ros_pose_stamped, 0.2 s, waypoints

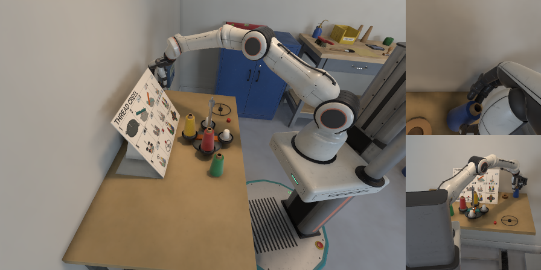R 654 -627 88, 0 0 -100, 64 -77 0, 52, tips 21 30 176, 34 103 178, 9 103 178, -14 58 94, -30 55 85. Base. Camera 634 458 666, -18 -72 -66, -98 18 8
pose: {position: {x: 0.6535, y: -0.6271, z: 0.0880}, orientation: {x: 0.940, y: 0.342, z: -0.002, w: 0.002}}
gripper: {position: 0.0522}
thumb: {thumb_x: 0.0211, thumb_y: 0.0296, thumb_z: 0.1765}
index: {index_x: 0.0337, index_y: 0.1027, index_z: 0.1778}
middle: {middle_x: 0.0090, middle_y: 0.1035, middle_z: 0.1782}
ring: {ring_x: -0.0144, ring_y: 0.0576, ring_z: 0.0936}
little: {little_x: -0.0302, little_y: 0.0555, little_z: 0.0849}
base: {forward: 0.0000, left: 0.0000, turn_left: 0.000}

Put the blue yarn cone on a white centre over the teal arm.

pose: {position: {x: 0.6535, y: -0.6268, z: 0.0889}, orientation: {x: 0.940, y: 0.342, z: 0.000, w: -0.003}}
gripper: {position: 0.0375}
thumb: {thumb_x: 0.0212, thumb_y: 0.0373, thumb_z: 0.1764}
index: {index_x: 0.0337, index_y: 0.0956, index_z: 0.1778}
middle: {middle_x: 0.0090, middle_y: 0.0928, middle_z: 0.1782}
ring: {ring_x: -0.0144, ring_y: 0.0576, ring_z: 0.0939}
little: {little_x: -0.0298, little_y: 0.0555, little_z: 0.0849}
base: {forward: 0.0003, left: -0.0002, turn_left: 0.000}
